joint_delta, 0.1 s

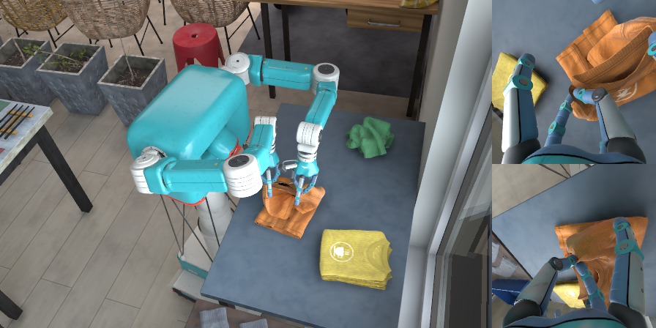R joints 107 17 -86 109 101 -89 76, 289 -10 139, 7 -28 -96, 82 57 -10, 0, tips 0 -1 123, 76 0 122, 0 12 122, -75 0 122. L joints 81 35 -68 103 -93 75 -89, 419 5 140, 2 -32 -95, -99 -13 2, 0, tips 0 8 122, 75 0 122, 0 -2 123, -85 0 117. Torso joints 416. Base. Camera 841 -870 1369, -40 54 -74, 87 48 -12

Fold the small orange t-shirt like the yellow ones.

R481525489532477520505500t500529473i500500500m500460463r500500500 L506468484473486503506501t500471475i500500500m500539456r500500500 B500500500
